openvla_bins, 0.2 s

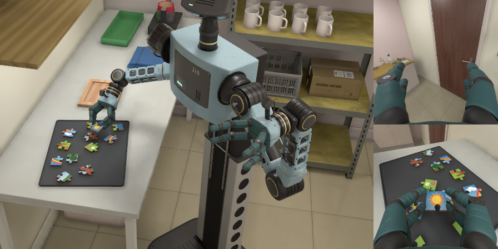R -382 -8 2136, -40 89 -22, -89 -31 35, 34, tips 19 -25 131, 19 25 131, -19 28 132, -19 -27 132. L 105 52 1186, -85 35 -40, -53 -43 73, 112, tips 19 66 131, 19 -66 131, -19 -66 131, -19 66 131. Base. Camera 1381, 4 -80 -60

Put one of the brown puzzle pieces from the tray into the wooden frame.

120 112 148 126 151 147 77 128 128 128 128 128 128 128 127 127 128 129 128 128 128 128 128 128 128 255 128 128 128 128 128 128 128 128 128 128 128 128 128 128 128
